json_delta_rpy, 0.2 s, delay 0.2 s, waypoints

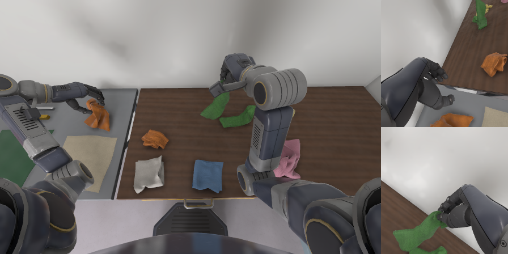R 500 -111 1130, 43 7 -90, 89 15 43, 0, tips 16 39 125, 22 52 126, 5 50 127, -13 47 121, -27 49 109. L 495 372 1002, 15 -19 -97, -61 75 -25, 40, tips 15 -19 125, 21 -74 126, 4 -75 125, -12 -75 122, -28 -77 109. Base. Head 0 57. Camera 103 1 1471, 54 0 -84, 0 -100 0

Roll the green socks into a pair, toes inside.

{"right": {"position": {"x": 1.3, "y": -5.5, "z": -5.6}, "rotation": {"roll": 0.4, "pitch": 0.1, "yaw": -4.3}, "thumb": {"thumb_x": 4.3, "thumb_y": 42.0, "thumb_z": -23.9}, "index": {"index_x": -3.4, "index_y": -23.1, "index_z": -12.0}, "middle": {"middle_x": -0.4, "middle_y": -14.6, "middle_z": -7.9}, "ring": {"ring_x": 0.0, "ring_y": -0.2, "ring_z": -0.1}, "little": {"little_x": 0.1, "little_y": 0.0, "little_z": 0.0}}, "left": {"position": {"x": 0.0, "y": -0.8, "z": 0.3}, "thumb": {"thumb_x": 0.1, "thumb_y": 0.0, "thumb_z": 0.0}, "index": {"index_x": 0.0, "index_y": -0.3, "index_z": 0.0}, "middle": {"middle_x": 0.0, "middle_y": 0.7, "middle_z": 0.3}, "ring": {"ring_x": 0.0, "ring_y": -0.7, "ring_z": -0.1}, "little": {"little_x": 0.1, "little_y": -0.5, "little_z": 0.0}}, "base": {"forward": -0.8, "left": 0.0, "turn_left": 0.0}}
